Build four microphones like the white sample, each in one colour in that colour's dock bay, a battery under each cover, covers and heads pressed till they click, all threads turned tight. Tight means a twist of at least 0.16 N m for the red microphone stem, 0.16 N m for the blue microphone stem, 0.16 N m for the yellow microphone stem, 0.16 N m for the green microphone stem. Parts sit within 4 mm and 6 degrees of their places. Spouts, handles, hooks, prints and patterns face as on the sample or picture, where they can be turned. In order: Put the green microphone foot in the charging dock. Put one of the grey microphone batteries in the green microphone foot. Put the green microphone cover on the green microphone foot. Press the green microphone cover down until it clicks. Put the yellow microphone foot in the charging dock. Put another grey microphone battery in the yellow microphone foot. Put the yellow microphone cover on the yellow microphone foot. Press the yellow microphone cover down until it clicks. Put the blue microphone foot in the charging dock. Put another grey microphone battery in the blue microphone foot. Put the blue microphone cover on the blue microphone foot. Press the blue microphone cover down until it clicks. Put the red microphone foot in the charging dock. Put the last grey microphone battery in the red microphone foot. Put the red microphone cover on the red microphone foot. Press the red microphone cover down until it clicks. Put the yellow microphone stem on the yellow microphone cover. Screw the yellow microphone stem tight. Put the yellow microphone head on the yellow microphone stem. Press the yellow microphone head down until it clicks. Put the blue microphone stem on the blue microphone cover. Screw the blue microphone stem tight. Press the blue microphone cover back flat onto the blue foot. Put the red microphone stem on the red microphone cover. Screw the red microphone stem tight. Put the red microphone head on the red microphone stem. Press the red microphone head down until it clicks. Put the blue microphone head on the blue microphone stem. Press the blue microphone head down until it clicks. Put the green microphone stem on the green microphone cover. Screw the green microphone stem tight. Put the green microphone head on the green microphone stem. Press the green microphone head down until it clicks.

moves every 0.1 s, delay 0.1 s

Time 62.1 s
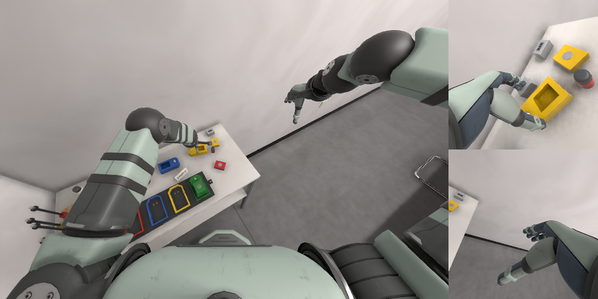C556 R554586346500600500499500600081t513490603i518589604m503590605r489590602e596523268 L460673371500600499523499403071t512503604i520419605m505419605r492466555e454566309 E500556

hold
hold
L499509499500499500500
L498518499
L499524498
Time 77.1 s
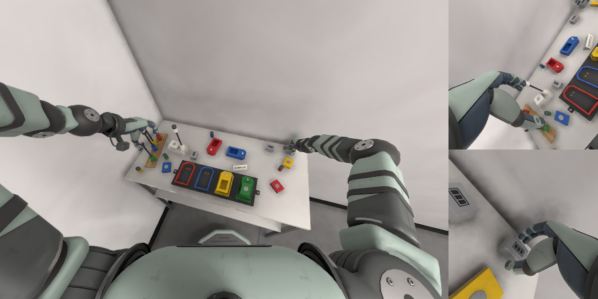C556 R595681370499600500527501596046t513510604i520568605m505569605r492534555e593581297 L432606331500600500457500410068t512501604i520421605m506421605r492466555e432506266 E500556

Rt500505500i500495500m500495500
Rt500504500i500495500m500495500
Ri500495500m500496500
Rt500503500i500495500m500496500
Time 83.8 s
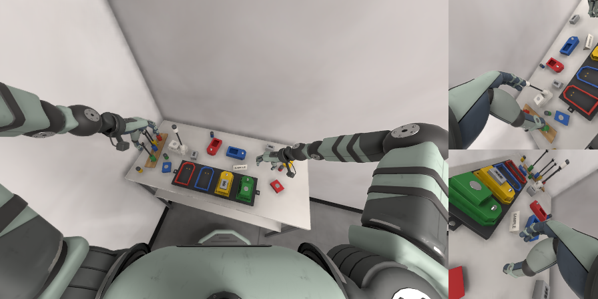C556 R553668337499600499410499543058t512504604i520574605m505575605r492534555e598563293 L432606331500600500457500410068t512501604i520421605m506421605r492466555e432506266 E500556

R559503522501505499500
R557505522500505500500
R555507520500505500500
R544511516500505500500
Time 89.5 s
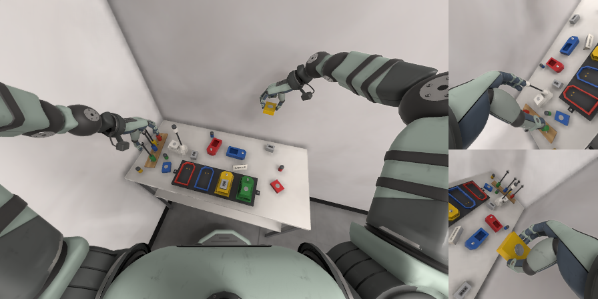C556 R542605370500600499407500537038t512514604i520565605m505565605r492536547e580538294 L432606330500600500457500410068t512501604i520421605m506421605r492466555e432506266 E500556

R456543486500498500500e486516514
R459543479500497500500
R462542472
R466541465501498501500
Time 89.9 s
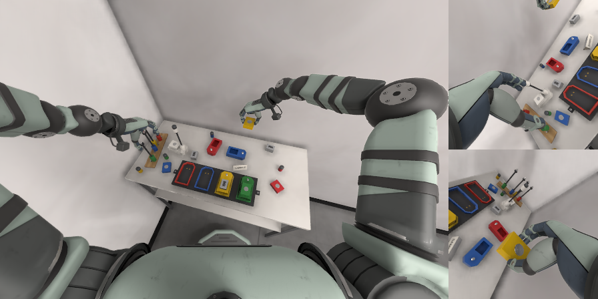C556 R524624365500600499406500533038t512514604i520565605m505565605r492536547e575544300 L432607330500600500457500410068t512501604i520421605m506421605r492466555e432506266 E500556

R470539460501497501500
R473538456500497500500
R476536453500497500500
R478536451500498500500
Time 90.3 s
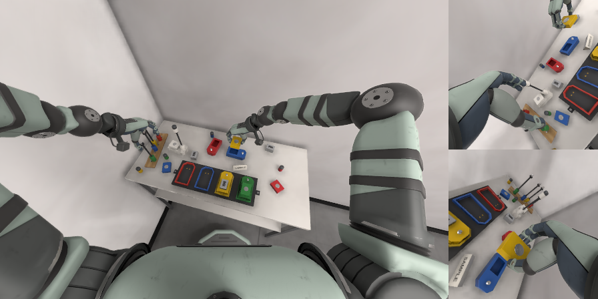C556 R511640350499600499405500530038t512514604i520565605m505565605r492536547e572548303 L432607330500600500457500410068t512501604i520421605m506421605r492466555e432506266 E500556

R480536451500498500500e494518507
R482536451500498500500
R483536451500497500500
R486534457
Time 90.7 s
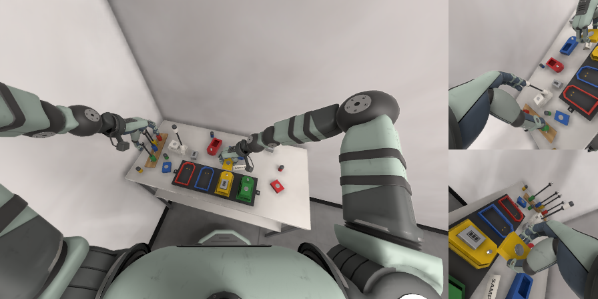C556 R502655330499600499404500527038t512514604i520565605m505565605r492536547e569554305 L432607330500600500457500410068t512501604i520421605m506421605r492466555e432506266 E500556

R490531467500498501500
R494522480
R498510491
R500502498t503526494
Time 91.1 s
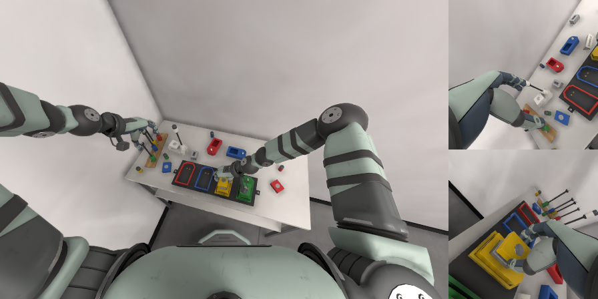C556 R497668316499600499403499525038t512514604i520565605m505565605r492536547e565563308 L432606331500600500457500410068t512501604i520421605m506421605r492466555e432506266 E500556

hold
hold
hold
hold
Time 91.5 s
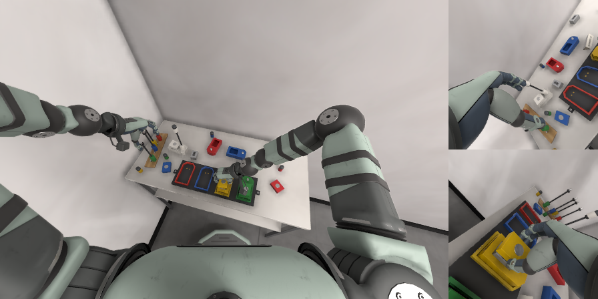C556 R497668316499600499403499525038t512514604i520565605m505565605r492536547e565564308 L432607331500600500457500410068t512501604i520421605m506421605r492466555e432506266 E500556

R501499500
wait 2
R501500499
hold
R501500499500500499500
R502501498499501498500
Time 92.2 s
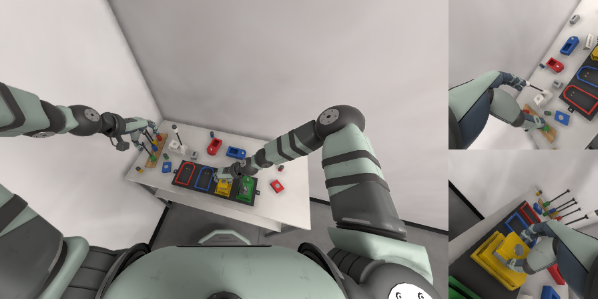C556 R497668316499600499403499525038t512514605i520565605m505565605r492536547e565564308 L432607331500600500457500410068t512501604i520421605m506421605r492466555e432506266 E500556

R502502497499502498500
R502503497
R501504498
R501504499
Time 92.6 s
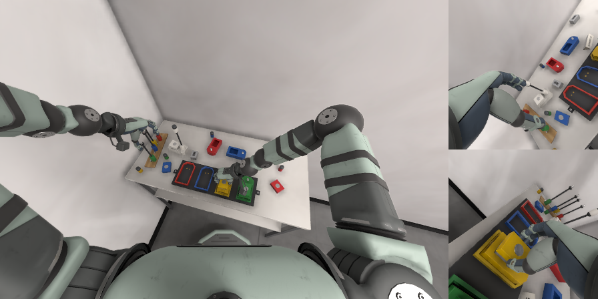C556 R498669315501600498404501526038t512514605i520565605m505565605r492536547e564564308 L432607331500600500457500410068t512501604i520421605m506421605r492466555e432506266 E500556

R501505499
R501507499
R501508499
R500506499
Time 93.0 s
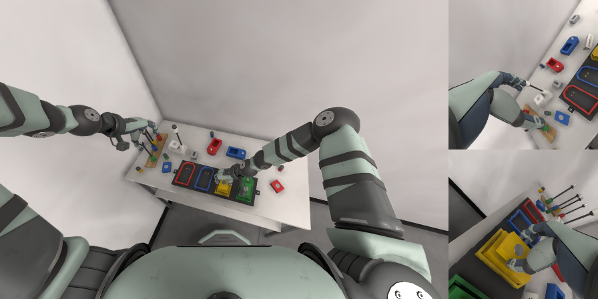C556 R498672315501600498404501526038t512514605i520565605m505565605r492536547e564566309 L432606331500600500457500410068t512501604i520421605m506421605r492466555e432506266 E500556

R500505499
hold
hold
hold
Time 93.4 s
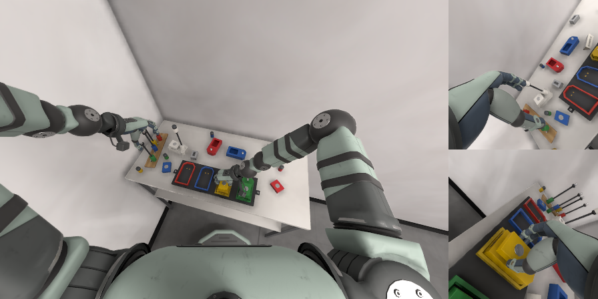C556 R498673316500600498404501526038t512513605i520564605m505564605r492536547e563568309 L432606331500600500457500410068t512501604i520421605m506421605r492466555e432506266 E500556

Rt502521496i499490498m500491498
Rt501507499i500497499m500497499
Rt500499500i500501500m500501500
hold
Ri500501500m500501500
Rt500499500i500501500m500501500
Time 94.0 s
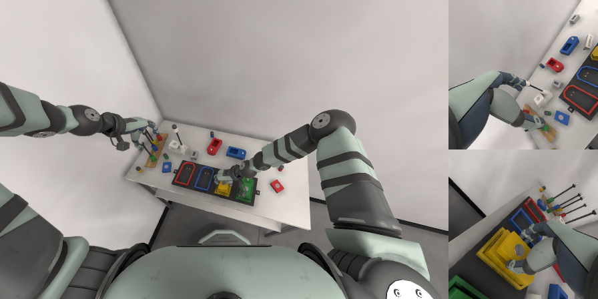C556 R498674315501600498404501526042t512511605i520566605m505566605r492536547e563568309 L432607331500600500457500410068t512501604i520421605m506421605r492466555e432506266 E500556

R501500499t500498500i500503500m500503500
Rt500493499i500506500m500507500r500499502
Rt501495500r500499504
Rt501498500i500503500m500503500r500499505
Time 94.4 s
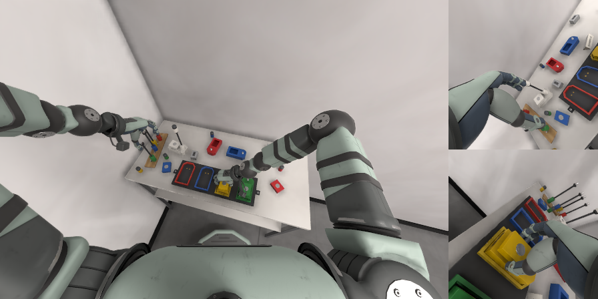C556 R498674315501600498404501526050t512507604i520570605m505570605r492536548e563568309 L432606331500600500457500410068t512501604i520421605m506421605r492466555e432506266 E500556

Rm500499500r500499505
R501495499501500501500r500499504
R502490498t500501500r500499504
R503486498
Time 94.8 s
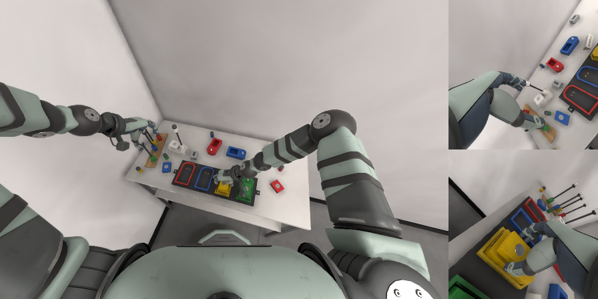C556 R498673315500600499404500526052t512507604i520572605m505571605r492534553e564568309 L432607331500600500457500410068t512501604i520421605m506421605r492466555e432506266 E500556

R504486498e507491498
R509489496
R516494494
R519500494
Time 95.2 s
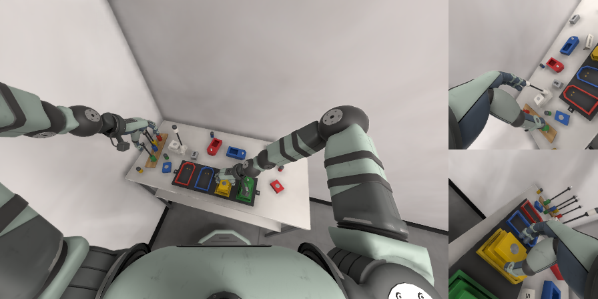C556 R501669314500600499404500526052t512507604i520572605m505571605r492534556e567564308 L432607331500600500457500410068t512501604i520421605m506421605r492466555e432506266 E500556

R517505496
R510508496
R504510498
R500510499
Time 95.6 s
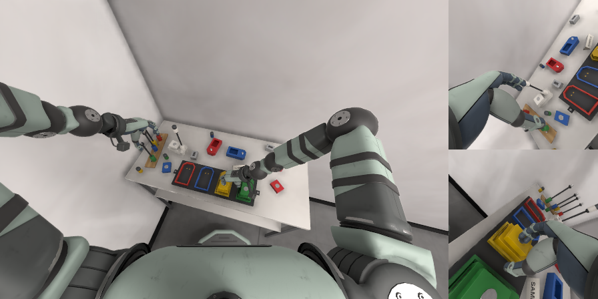C556 R506671313500600499404500526051t512507604i520571605m505570604r492534556e571565307 L432607331500600500457500410068t512501604i520421605m506421605r492466555e432507267 E500556

R501513499m500501501
R502515499m500502502
R503517499m501504502
R504518498i500504501
